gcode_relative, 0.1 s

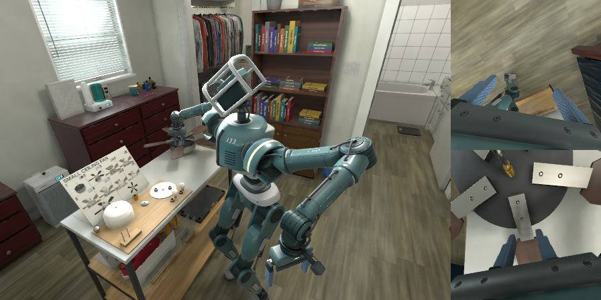R 139 -658 127, 0 -1 -100, -89 46 0, 38. L 210 528 231, 1 -1 -100, 99 -16 1, 110. Base. Camera 559 822 906, -41 -77 -49, -87 49 -4

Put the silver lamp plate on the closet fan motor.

T1 G91 G1 X11.8 Y13.3 Z5.3 A-1.0 B0.5 C0.5 S38.4
